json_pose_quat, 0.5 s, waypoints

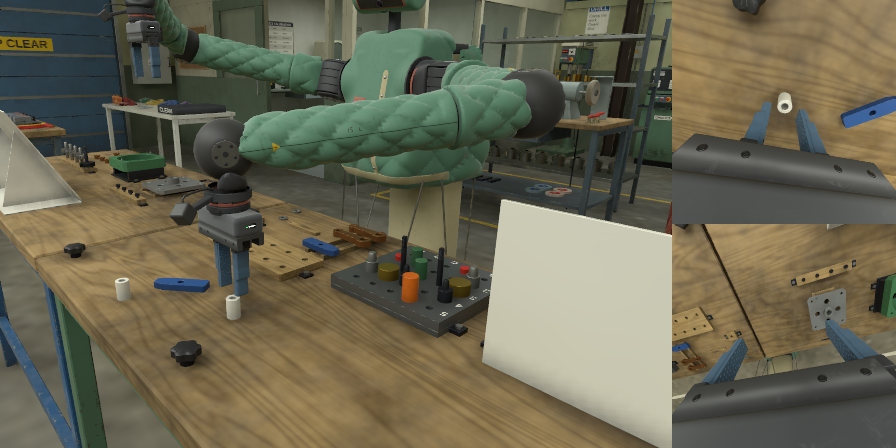R 737 -229 362, 0 0 -100, 0 -100 0, 110. L 886 461 60, 0 0 -100, 6 -100 0, 36. Base. Camera 1212 1094 382, -61 -73 -31, -77 64 1
{"right": {"position": [0.737, -0.229, 0.362], "rotation": [0.001, 1.000, 0.000, -0.001], "gripper": 0.110}, "left": {"position": [0.886, 0.461, 0.060], "rotation": [0.002, 1.000, 0.029, 0.001], "gripper": 0.036}, "base": [0.000, 0.000, 0.000]}

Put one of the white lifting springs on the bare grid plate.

{"right": {"position": [0.737, -0.229, 0.363]}, "left": {"position": [0.886, 0.460, 0.033], "rotation": [0.003, 1.000, 0.029, 0.003]}}
